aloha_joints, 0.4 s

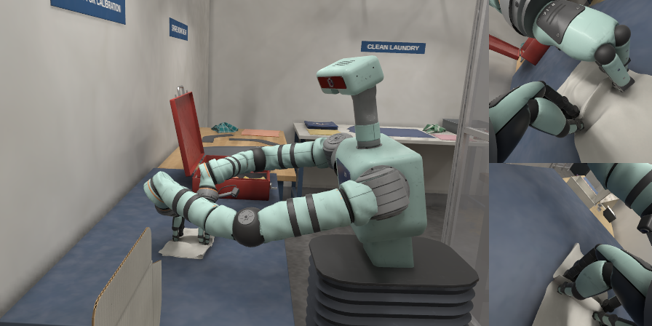R joints 78 44 -62 97 106 -66 1, 507 -7 14, 0 1 -100, 16 99 1, 0, tips 11 29 105, 17 41 105, 4 42 106. L joints 79 17 -37 51 114 -99 -31, 592 -23 13, 0 -1 -100, 16 99 -1, 0, tips 13 -29 105, 21 -41 105, 3 -40 105. Torso joints 187. Base. Camera 389 1188 528, 1 -97 -23, -100 -2 4
[1.387, 0.294, -0.637, 0.894, 1.982, -1.730, -0.533, 0.00, 0.013, -0.029, 0.105, 0.021, -0.041, 0.105, 0.003, -0.040, 0.105, 1.362, 0.764, -1.090, 1.685, 1.851, -1.157, 0.015, 0.00, 0.011, 0.029, 0.105, 0.017, 0.041, 0.105, 0.004, 0.042, 0.106, 0.187, 0.000, 0.000, 0.000]

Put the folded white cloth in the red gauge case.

[1.393, 0.304, -0.636, 0.914, 1.995, -1.743, -0.509, 0.00, 0.013, -0.043, 0.100, 0.017, -0.032, 0.101, 0.004, -0.037, 0.104, 1.377, 0.774, -1.087, 1.696, 1.865, -1.169, 0.030, 0.00, 0.014, 0.044, 0.100, 0.016, 0.033, 0.102, 0.004, 0.037, 0.103, 0.187, 0.000, 0.000, 0.000]
